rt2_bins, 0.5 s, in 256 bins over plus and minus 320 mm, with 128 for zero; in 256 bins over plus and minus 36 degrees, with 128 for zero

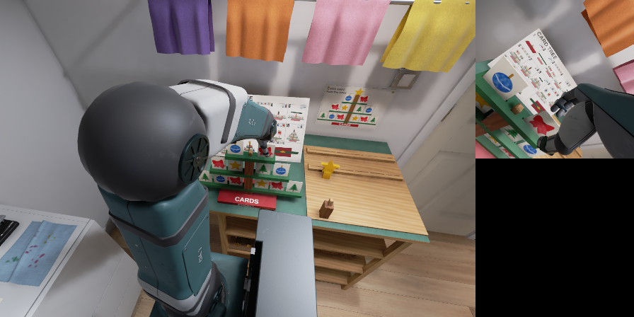R -50 -452 1135, -22 -9 -97, 2 -100 9, 50, tips 15 14 124, 21 80 125, 4 79 125. Base. Head -80 47. Camera -46 94 1650, 12 -67 -73, -98 -17 0

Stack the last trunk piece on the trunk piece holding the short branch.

0 122 141 143 139 131 124 123 128 128 128 128 128 128 128 128 128 128 128 128 128 128
